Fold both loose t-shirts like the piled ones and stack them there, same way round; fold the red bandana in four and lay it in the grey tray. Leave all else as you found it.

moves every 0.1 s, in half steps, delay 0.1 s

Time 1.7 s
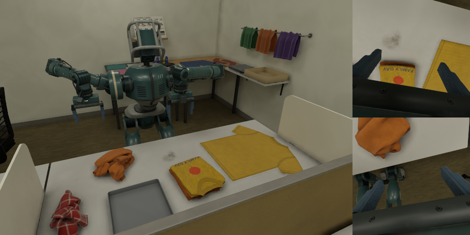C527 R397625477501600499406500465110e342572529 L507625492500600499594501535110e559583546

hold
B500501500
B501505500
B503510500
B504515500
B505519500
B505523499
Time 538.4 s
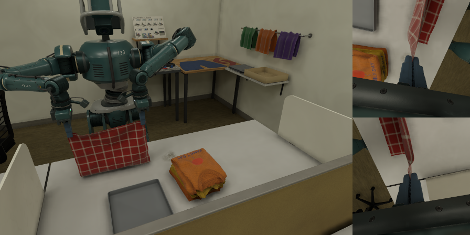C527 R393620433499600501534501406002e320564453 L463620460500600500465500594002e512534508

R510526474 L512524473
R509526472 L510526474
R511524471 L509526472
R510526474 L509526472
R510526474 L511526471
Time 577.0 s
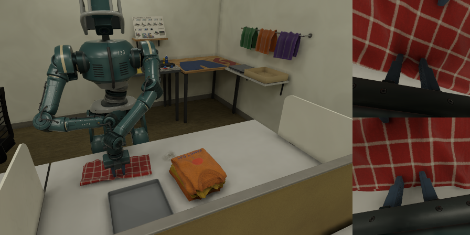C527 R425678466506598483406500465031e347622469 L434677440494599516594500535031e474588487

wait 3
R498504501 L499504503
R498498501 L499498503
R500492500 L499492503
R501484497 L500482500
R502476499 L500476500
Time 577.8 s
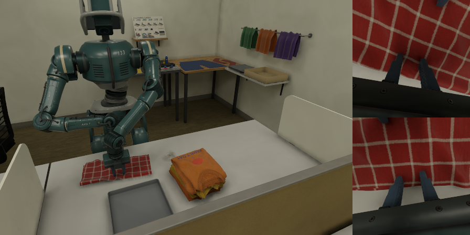C527 R425677466505598483406499465032e347622469 L434677441494598516594500535032e475587487

R500474500 L500474500
R500474500 L500474500
R499474498 L500474500
R499480498 L500480500
R500490500
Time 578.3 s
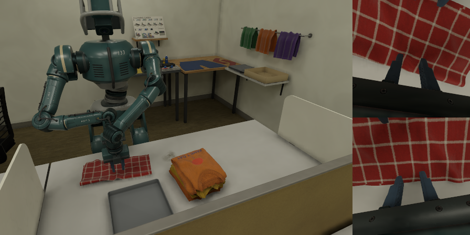C527 R425671466505598483406499465032e348621468 L434670441494599516594500535032e478583486

hold
hold
hold
R512500503502502499500 L512500501
R527500508503504501503 L523498503500502500503
R542498512505504502500 L537496505500504500500
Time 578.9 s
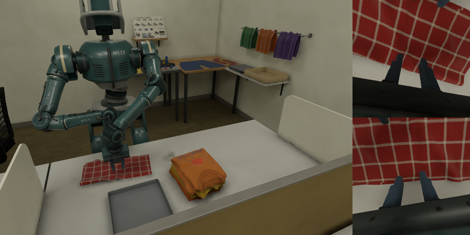C527 R426669466506599484406500465032e349621468 L435669441494598516594500535032e479582486

R550498515506504504500 L544496507501506502500
R553498516506506504500 L547498508503506501500
R553498516505506502500e560500502 L547498508503504501500
R550498513505506502500 L545498508501504502500
R550498513505506502500 L545498508501506502500
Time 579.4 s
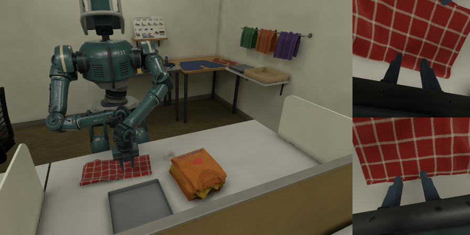C527 R439669470502599489405499470035e363622469 L446668443494598517595501531035e488580488

R548500514508506503500 L543498509501506502500
R546500515508506503503 L543500509501506502503
R545500513505506502500 L543502507501504502500
R545502513505504502500 L543504507503504501500
R542512512505504502500 L541512508503506501500
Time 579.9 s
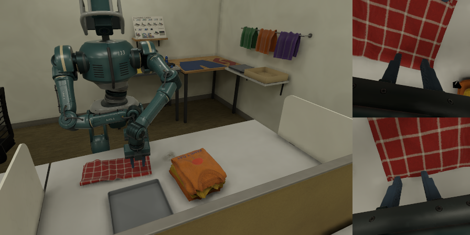C527 R452669474499600495403498475038e378622472 L458668445493598518597502526038e497579491

R538524512505504502500 L539524509
R530528509503504501500 L532528508501504502500
R522524505 L525524506
R512514503502502499500 L512514503
hold
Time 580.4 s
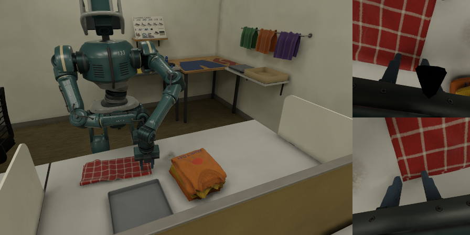C527 R461674476497600499402497478038e387621476 L467673447492598520597503522038e501582494

R500500500500500500500
L500500500
R500500500500500500495 L500500500500500500497
R496502500499500498500 L498504501
R490504502 L497506503
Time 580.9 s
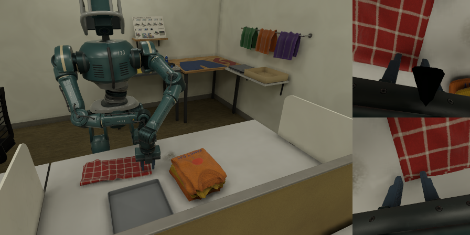C527 R461675476497600500402497479033e388621476 L468674447492598520597503522035e501583494

R492508501501500497500 L497508503
R498508501 L498510501499500498500
R500508500 L500510500
R500506500 L500508500
R498506501 L500506500
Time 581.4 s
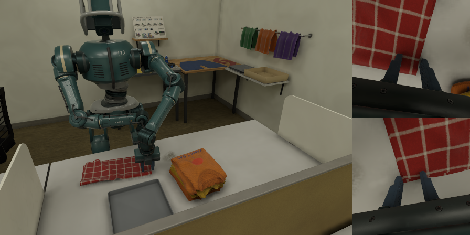C527 R460677477499600500402499479033e386622476 L467676447493598519597502522035e500584494

R500506500 L498506501
hold
hold
R500500500
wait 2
R500504500 L500502500
R500506500 L500506500
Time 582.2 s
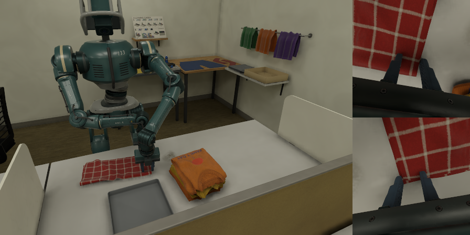C527 R460678477499600500402498479033e386622477 L467677447493598519597502522035e500584494

R500508500 L501508502
R500508500 L501508502
R500508500 L499508503
R500510500
hold
R498508501
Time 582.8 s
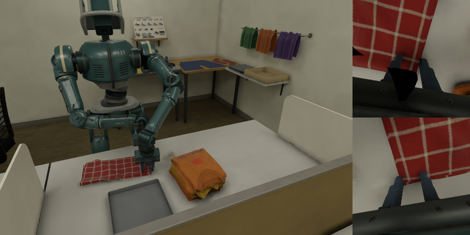C527 R460679477499600499402499479033e386623477 L467678447493598519597503522035e500585494

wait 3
L501508502501500502500
R497506499502498499500 L501508502502500504500
L501508502502500504500
hold
R500508500 L501506502501500502500
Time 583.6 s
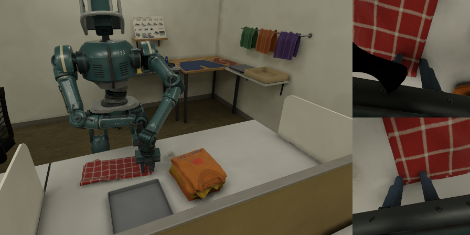C527 R460679477500600500403500478033e385623477 L467677447491598519597504522035e500585495

hold
hold
L499508503
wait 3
L501506502500500500500
R497506499500500500496 L499506503500500500496
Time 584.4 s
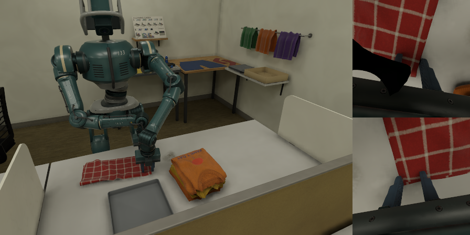C527 R460679477500600500402500478033e385623477 L467677447491598519597504522035e500585495

R496508500
R495508498500502500493 L496508502501500502492
R495508498
R495508498501500502497 L494508501
R493508499 L494506501501502502497
